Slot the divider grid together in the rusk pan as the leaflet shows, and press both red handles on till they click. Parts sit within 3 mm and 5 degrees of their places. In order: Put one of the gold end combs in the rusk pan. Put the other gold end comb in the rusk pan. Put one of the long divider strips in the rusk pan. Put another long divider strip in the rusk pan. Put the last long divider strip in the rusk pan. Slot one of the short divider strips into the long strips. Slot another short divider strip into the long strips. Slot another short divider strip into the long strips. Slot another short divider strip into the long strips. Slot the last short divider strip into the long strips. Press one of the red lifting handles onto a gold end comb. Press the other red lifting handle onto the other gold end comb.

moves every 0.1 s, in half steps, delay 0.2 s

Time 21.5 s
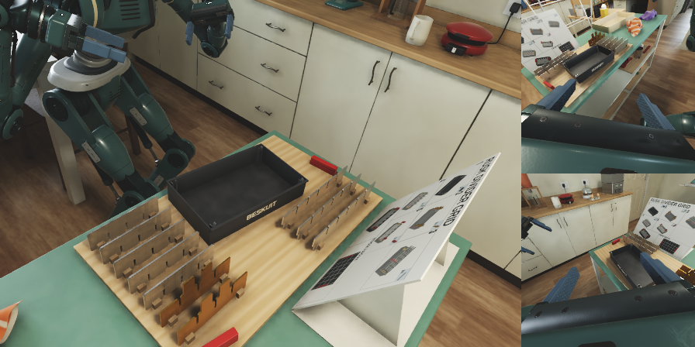C539 R439579435590535525531485406110e362628434 L473597514502544410406532514110e469634606

hold
B500499500
B501496501
B501491501
B501486502
B502482503
B503478503
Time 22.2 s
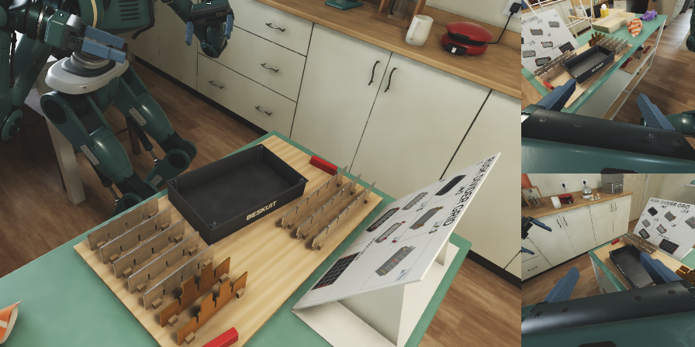C539 R439578434590535525532485406110e361628432 L473597513502544410406532514110e469634604

B503474503
B503471504
B504469505
B504467505
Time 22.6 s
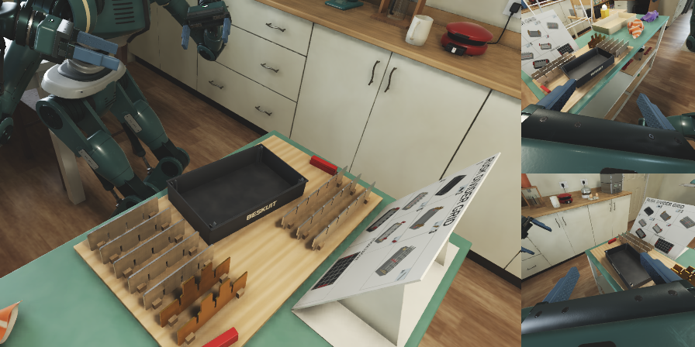C539 R438579424590535525532485407110e361628422 L472597503502544410406532513110e466634596

B504465505
B504464505
B504463505
B504463505
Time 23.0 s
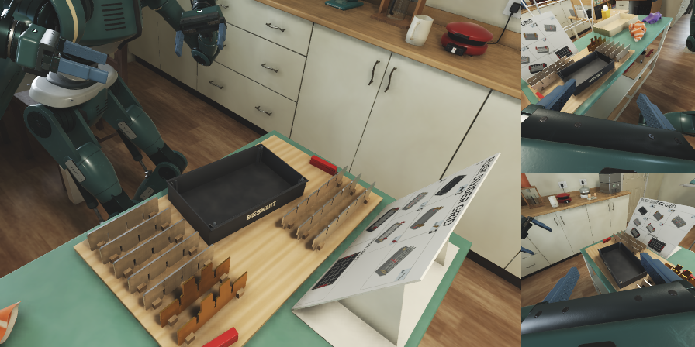C539 R437579410590535527534485407110e360628407 L469597490504544410406532512110e463634583

B504464505
B504464505
B504466505
B504468505
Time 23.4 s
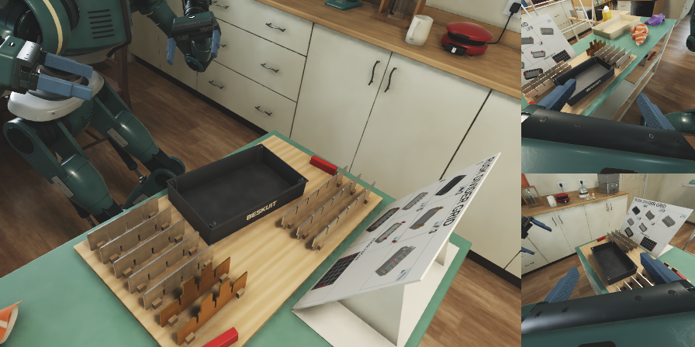C539 R436579395589535528535485408110e359628391 L467597475505544410406532510110e459634568

B504471504
B503474503
B502478503
B502481503
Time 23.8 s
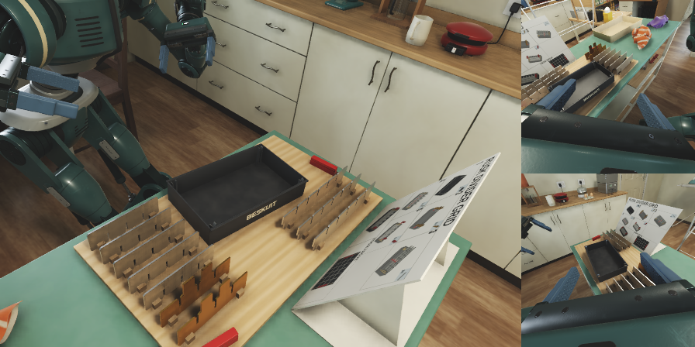C539 R436579381589535530537485408110e358628376 L465597462507544410406532509110e456634554

B502485502
B501490501
B501495501
hold
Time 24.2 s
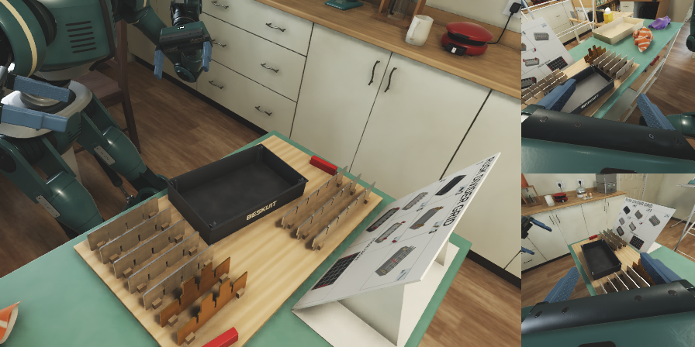C539 R436579374589535530537485409110e358628367 L465597455507544411406532508110e454634546

hold
hold
hold
hold
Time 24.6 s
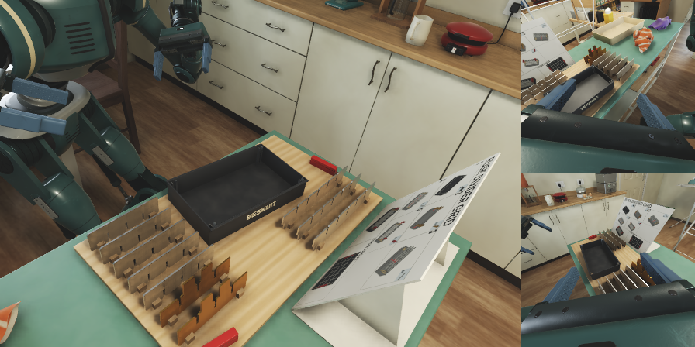C539 R436579372588535530538485409110e358628366 L465597453507544411406532508110e454634545

hold
R502500501500498500500
R506498501501496498500
R511498502503494499500
R517498503503490499500e519498493
R521496504504488498500e528500489
